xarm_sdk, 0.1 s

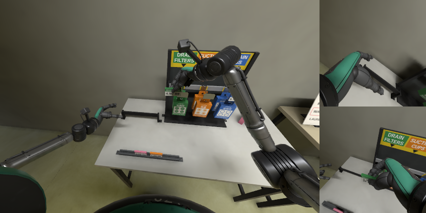R 477 -14 391, 2 49 -87, 100 0 2, 4, tips 15 36 124, 24 55 126, 6 56 125, -10 42 56, -22 42 51. L 509 309 188, 60 -71 -38, -76 -65 1, 96, tips 15 12 123, 24 -105 125, 6 -107 125, -10 -40 66, -21 -39 59. Base. Head 6 43. Camera 86 8 652, 72 7 -69, 10 -100 0
right.set_servo_cartesian([477.5, -13.8, 391.1, 178.8, -29.2, 90.5])
right.set_gripper_position(39)
right.move_thumb(14.7, 36.3, 124.4)
right.move_index(23.8, 55.2, 125.9)
right.move_middle(5.6, 56.2, 125.1)
right.move_ring(-10.0, 42.0, 56.1)
right.move_little(-21.7, 41.5, 51.3)
left.set_servo_cartesian([508.8, 309.2, 188.4, 178.9, -67.9, -48.8])
left.set_gripper_position(850)
left.move_thumb(15.2, 12.3, 123.0)
left.move_index(24.2, -105.2, 124.5)
left.move_middle(6.0, -106.6, 125.4)
left.move_ring(-9.8, -39.8, 66.1)
left.move_little(-21.1, -38.7, 59.2)
base.move(0.0, 0.0, 0.0)
head.move(5.7, 43.0)

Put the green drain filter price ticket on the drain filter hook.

right.set_servo_cartesian([519.3, -48.2, 391.9, 178.2, -29.3, 90.3])
right.set_gripper_position(0)
right.move_thumb(16.8, 51.6, 119.2)
right.move_index(22.3, 47.8, 123.1)
right.move_middle(6.0, 50.8, 122.7)
right.move_ring(-10.3, 41.9, 56.3)
right.move_little(-21.2, 41.1, 51.8)
left.set_servo_cartesian([508.8, 309.1, 188.5, 178.9, -67.9, -48.8])
left.move_thumb(15.4, 12.1, 123.1)
left.move_index(24.2, -105.4, 124.6)
left.move_ring(-9.8, -39.9, 66.1)
left.move_little(-20.8, -38.6, 59.2)
base.move(0.0, -0.1, 0.0)
